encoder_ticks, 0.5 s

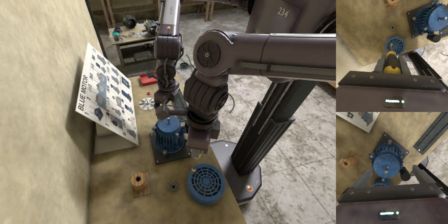R joints 96 15 -111 92 -71 5 35, 466 -30 258, 0 0 -100, -75 -66 0, 110. L joints 131 49 -131 113 -72 21 124, 447 248 386, -1 -1 -100, -42 -91 1, 33. Torso joints 911. Base. Camera 570 475 821, -13 -65 -75, -97 23 -3
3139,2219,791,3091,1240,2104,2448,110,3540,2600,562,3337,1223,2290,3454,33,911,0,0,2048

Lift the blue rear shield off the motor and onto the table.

3067,2136,758,2990,1292,2072,2397,110,3541,2600,563,3338,1223,2290,3455,0,911,0,0,2048
